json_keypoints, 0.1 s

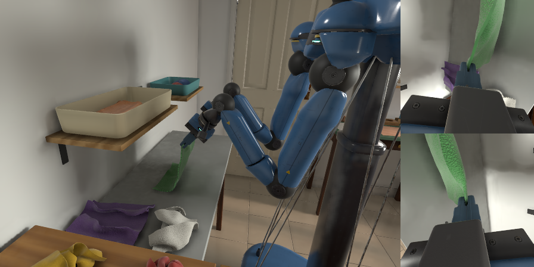R 510 -104 232, 65 13 -75, 76 0 65, 4. L 510 106 232, 64 -14 -76, -76 0 -64, 3. Base. Camera 280 887 577, 20 -92 -35, -97 -22 2
{"right": {"points": [432.3, -120.3, 322.2, 500.5, -104.2, 224.1, 519.0, -104.2, 239.9]}, "left": {"points": [433.1, 122.6, 322.4, 501.1, 106.0, 224.2, 518.4, 105.9, 238.9]}, "base": [0.0, 0.0, 0.000]}

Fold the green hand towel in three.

{"right": {"points": [431.2, -121.5, 328.3, 501.5, -105.1, 231.9, 516.6, -105.1, 244.9]}, "left": {"points": [430.9, 120.6, 327.3, 501.0, 104.3, 230.8, 516.1, 104.2, 243.8]}, "base": [0.0, 0.1, 0.000]}
